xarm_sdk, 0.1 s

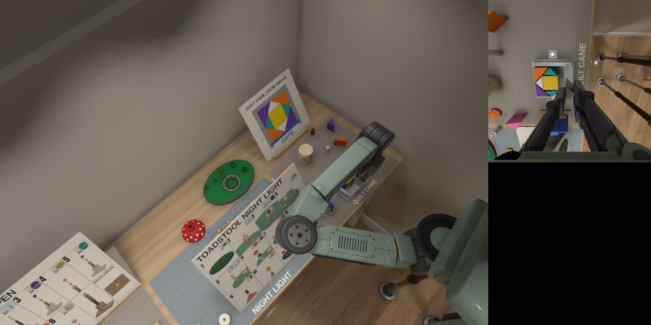R 491 -160 111, 0 0 -100, -99 11 0, 13. Base. Camera 392 419 1119, 40 -33 -86, -76 -63 -11
arm.set_servo_cartesian([490.9, -159.7, 111.0, -180.0, -0.1, -96.5])
arm.set_gripper_position(91)
base.move(0.0, 0.0, 0.0)

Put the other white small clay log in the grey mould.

arm.set_servo_cartesian([489.6, -159.7, 106.5, -180.0, -0.1, -96.6])
arm.set_gripper_position(51)
base.move(0.0, 0.2, 0.0)
